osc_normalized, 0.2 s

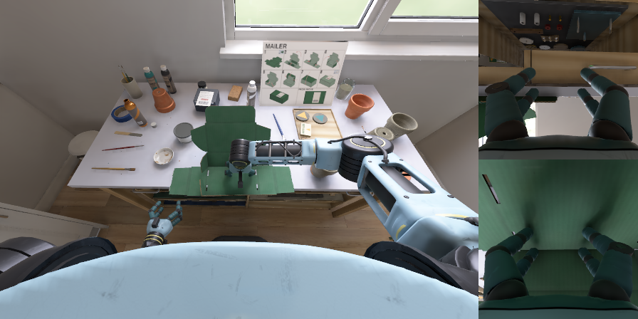R 427 2 771, 21 0 -98, -2 100 0, 70, tips 18 -44 131, 19 43 130, -19 41 131, -19 -41 131. L 282 298 715, 88 3 -47, -3 100 0, 65, tips 19 40 131, 19 -41 131, -19 -41 131, -19 40 131. Base. Head 1 59. Camera 116 2 1395, 51 1 -86, 1 -100 0

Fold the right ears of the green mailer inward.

[-0.002, -0.001, 0.001, 0.000, 0.000, 0.000, -0.21, 0.000, 0.000, 0.000, 0.000, 0.000, 0.000, 0.000, 0.000, 0.000, 0.000, 0.000, 0.000, -0.001, 0.005, 0.006, 0.000, 0.000, 0.000, -0.17, 0.000, 0.000, 0.000, 0.000, 0.000, 0.000, 0.000, 0.000, 0.000, 0.000, 0.000, 0.000, 0.000, 0.000, 0.000, 0.000, 0.000]
